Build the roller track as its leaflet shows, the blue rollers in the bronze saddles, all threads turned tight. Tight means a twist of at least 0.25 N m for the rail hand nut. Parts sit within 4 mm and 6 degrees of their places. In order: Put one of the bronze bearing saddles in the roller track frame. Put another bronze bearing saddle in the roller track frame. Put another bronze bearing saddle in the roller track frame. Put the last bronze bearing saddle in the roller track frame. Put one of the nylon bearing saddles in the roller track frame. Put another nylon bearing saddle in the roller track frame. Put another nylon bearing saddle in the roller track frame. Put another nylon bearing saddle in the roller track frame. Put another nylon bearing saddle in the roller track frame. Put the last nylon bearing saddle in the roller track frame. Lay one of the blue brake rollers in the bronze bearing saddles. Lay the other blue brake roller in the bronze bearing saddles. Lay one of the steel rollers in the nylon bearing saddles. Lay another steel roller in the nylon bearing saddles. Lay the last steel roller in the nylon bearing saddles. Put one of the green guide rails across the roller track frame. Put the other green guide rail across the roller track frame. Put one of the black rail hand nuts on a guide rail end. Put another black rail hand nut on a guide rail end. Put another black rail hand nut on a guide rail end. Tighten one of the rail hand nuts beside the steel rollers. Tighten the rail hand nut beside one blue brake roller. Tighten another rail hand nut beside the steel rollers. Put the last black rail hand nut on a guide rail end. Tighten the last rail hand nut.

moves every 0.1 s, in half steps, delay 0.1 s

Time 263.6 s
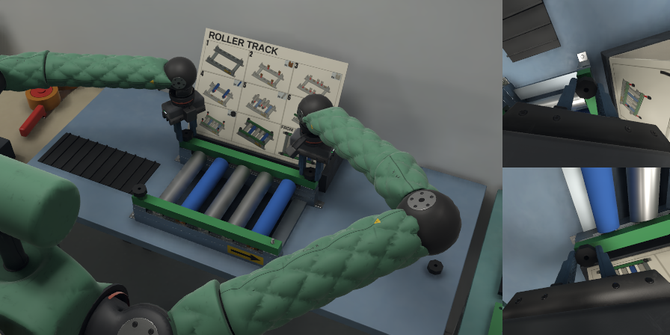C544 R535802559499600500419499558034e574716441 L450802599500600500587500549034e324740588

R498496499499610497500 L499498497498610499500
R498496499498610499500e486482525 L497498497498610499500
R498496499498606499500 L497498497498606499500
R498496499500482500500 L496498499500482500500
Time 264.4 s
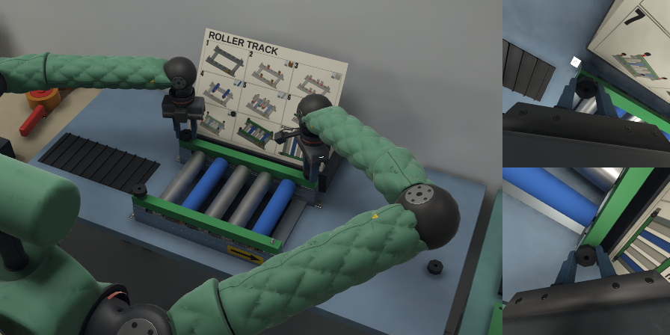C544 R535802559500600500468499595034e573713442 L450802599500600500599500489034e324742588

R498496499501496498510 L498498499500540500500
L498498499500584500500e510508502
L498498499500606500500
R496496499500500500500 L498498499500484500500
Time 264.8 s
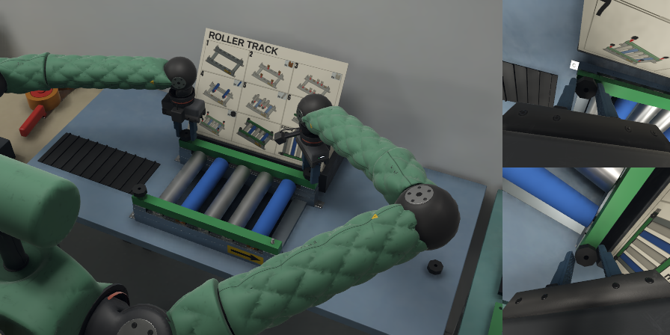C544 R535802559500600501467499594044e573713442 L450802599500600500589500455034e324742588

R496496499
hold
hold
hold
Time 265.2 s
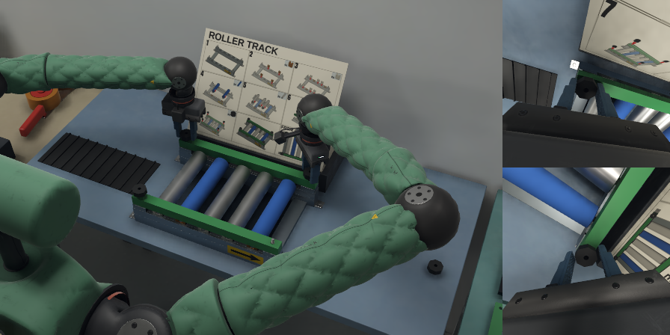C544 R535801559500600501467499595044e573713442 L450802599500600500594500467034e324742588

L496498499500494500510
hold
hold
hold
R498492499 L498496499501490498500
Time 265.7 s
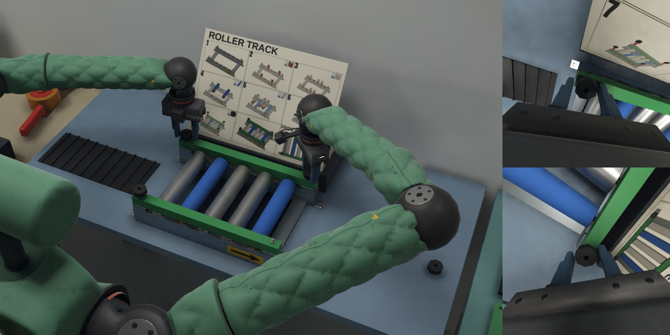C544 R535802559500600501467499595044e573713442 L450802599500600500595500469044e324742588

R501472496 L498496499500452500500
R505450493500498500508 L496496499500412500500
R515452484500490500500 L497498497500392500500e510502502
R527468474500478500500 L499498497500388500500
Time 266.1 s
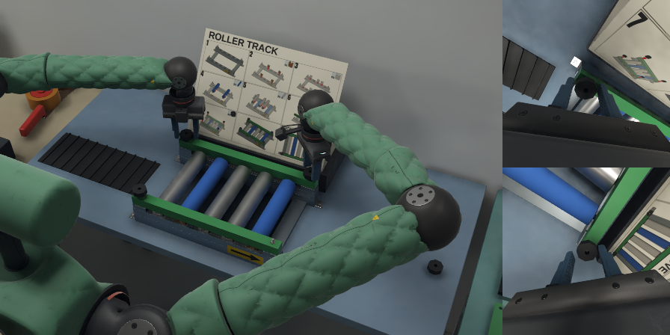C544 R536797559500600501467499594044e573712440 L450802599500600500600500502044e324742588

R540490464500470500500 L498496499500388500500
R551508456500466500500 L498498499500386500500e508500501
R557514453501464498500 L498498499500386500500
R555514453501462498500e514524463 L498496499500386500500
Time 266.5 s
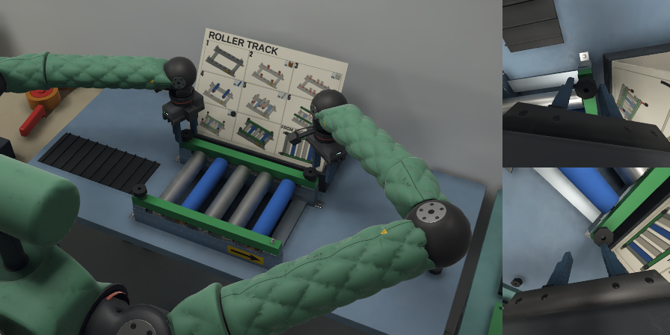C544 R544794552500600501449499586052e577714431 L450802599500600500566500575044e324741588

R555514453500462500500e512522464 L498496499500386500500e512496502
R552512454498464499500 L496496499501388498500
R554514454498464499500 L496496499500388500500
R554514454500464500500 L496494499500396500500
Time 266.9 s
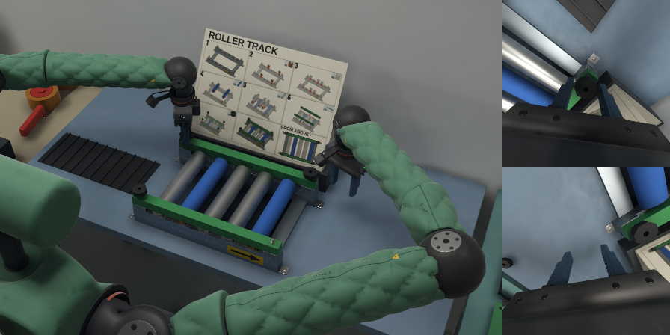C544 R557798542500600501427499569052e580719419 L450802599500600500488500599044e324739588

R557514453501462498500 L497472497500432500500e511486500
R555514453501464498500 L495450490500474500508
R553512452500464500500 L488446480500486500500
R555514451500462500500e505520465 L482460469500480500500
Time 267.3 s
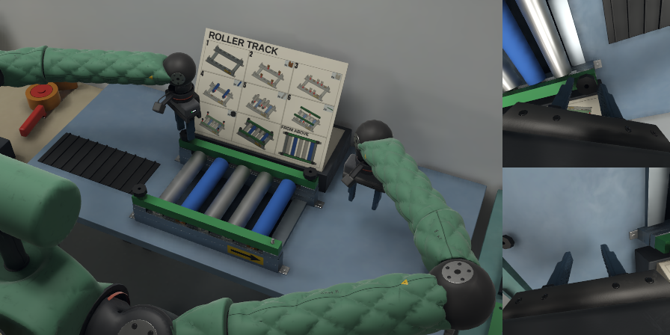C544 R569802533500600501411500546052e583725407 L450797598500600500441500581044e323735587

R555512453501462498500 L478476457500470500500
R553512456499464497500 L476488450500464500500
R554514454498464499500 L474494445500462500500
R557516453500462500500 L473496442500462500500
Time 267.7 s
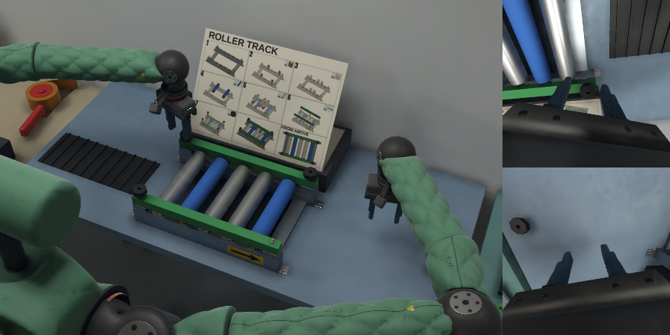C544 R581805522500600501402500521052e584730396 L446791590500600500426500567052e319732586

R555514453500462500500 L473496442500462500500e486494497
R552512454500464500500 L473496442500462500500e491492496
R555512453501464498500 L473496442498462499500e493496497
R557514453501462498500e501530475 L473496442498462499500e493496497
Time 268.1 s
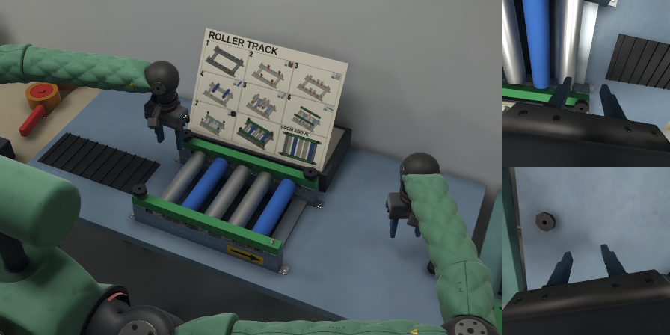C544 R593809513499600500400500493052e584736387 L441791578500600501410500544052e314730585

R557514453498462499500 L473496442500462500500
R552516454498464499500 L473498442500462500500
R545510462501470498500 L473498442498464499500
R533506470501478498500 L471496442498462499500
